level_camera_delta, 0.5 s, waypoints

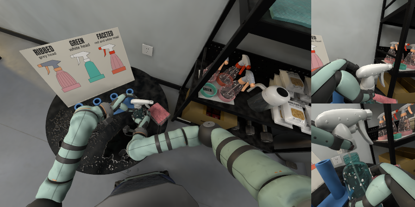R -33 571 218, -49 50 71, 83 0 56, 50, tips 12 7 105, 17 68 105, 3 72 105. L -38 465 215, 83 56 1, -10 18 -98, 27, tips 13 -19 104, 18 -58 105, 3 -59 105. Base. Head -12 34. Camera 636, 9 90 44, 99 -10 0

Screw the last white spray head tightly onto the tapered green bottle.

R500500500500500500485t499528495i500482497m500490499 L502505501502500499485t502483496i499511497m500507498
